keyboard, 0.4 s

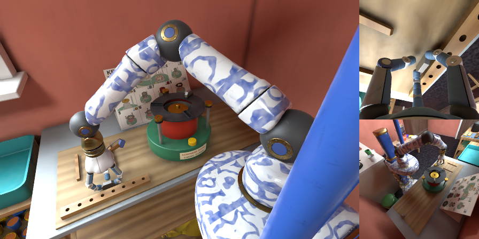R -268 556 415, 0 100 0, 37 0 -93, 33, tips 0 -16 142, 26 8 145, -28 9 146. Base. Camera 1366, -2 58 81, 100 3 0

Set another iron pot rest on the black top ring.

> d5 r65 w1 e7 x15
